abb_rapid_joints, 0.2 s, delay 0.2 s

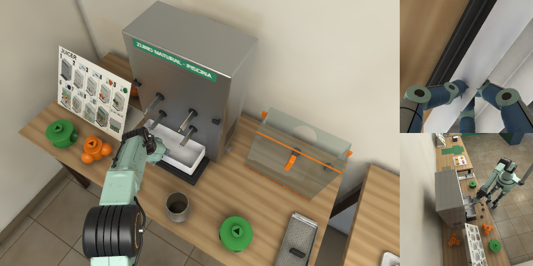R joints -9 37 76 -20 41 47, 648 49 130, 32 -16 -93, 85 -39 35, 0, tips 0 -9 145, 5 4 146, -5 4 146. Torso joints 198. Base. Camera 156 -135 1095, 53 4 -84, 10 -100 2
MoveAbsJ [-8.6,37.5,76.0,-20.5,40.6,46.5], vmax, fine, tool0;
g_MoveTo 0.0;
Set_thumb [0.0,-8.8,144.8];
Set_index [4.8,4.2,146.0];
Set_middle [-5.0,4.4,145.7];
Set_torso [198.5];
Set_base [0.0,0.0,0.0];

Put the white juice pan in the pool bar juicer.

MoveAbsJ [-7.9,41.1,76.6,-21.5,33.9,48.5], vmax, fine, tool0;
g_MoveTo 32.0;
Set_thumb [0.0,14.6,128.8];
Set_index [-24.6,-14.1,117.0];
Set_middle [24.5,-14.0,117.3];
